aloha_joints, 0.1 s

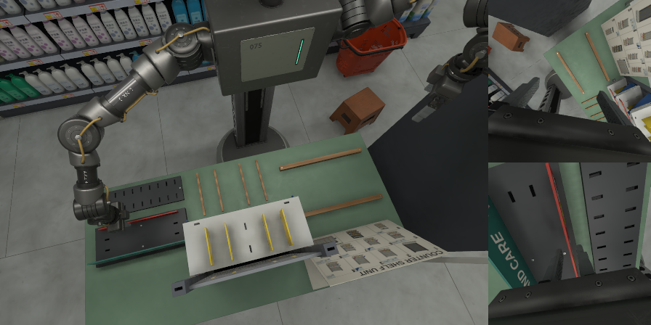R joints 74 65 -121 60 -45 15 3, 411 -675 65, 0 0 -100, -100 1 0, 26. L joints 158 50 -135 126 -78 38 -161, 381 380 508, 0 0 -100, 71 -70 0, 110. Torso joints 824. Base. Camera 667 -220 1109, -35 8 -93, 23 97 -1
[2.755, 0.878, -2.362, 2.203, -1.361, 0.663, -2.818, 1.00, 1.286, 1.137, -2.114, 1.048, -0.793, 0.260, 0.056, 0.24, 0.824, 0.000, 0.000, 0.000]

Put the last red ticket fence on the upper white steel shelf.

[2.754, 0.877, -2.362, 2.202, -1.361, 0.663, -2.819, 1.00, 1.247, 1.114, -2.110, 1.010, -0.765, 0.276, 0.060, 0.24, 0.823, 0.000, 0.000, 0.000]
